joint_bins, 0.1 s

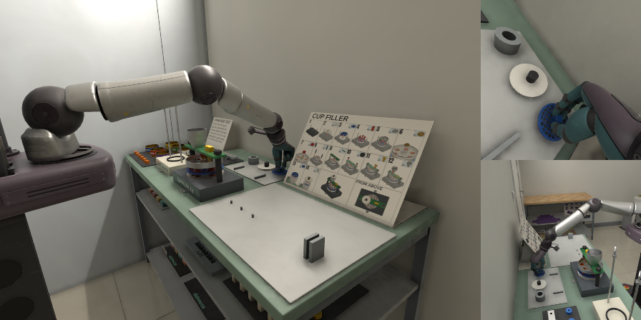R joints 27 83 47 46 -42 30 -16, 795 -64 36, 0 0 -100, 96 28 0, 10, tips 15 30 124, 24 54 126, 6 56 125, -10 40 66, -22 39 60. Torso joints 687. Base. Camera -37 -737 382, 64 71 -28, 73 -68 -5

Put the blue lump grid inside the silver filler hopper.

130 115 124 144 128 125 138 0 128 128 128 127 128 127 128 128 128 128 128 128 128 128 128 128 128 128 128
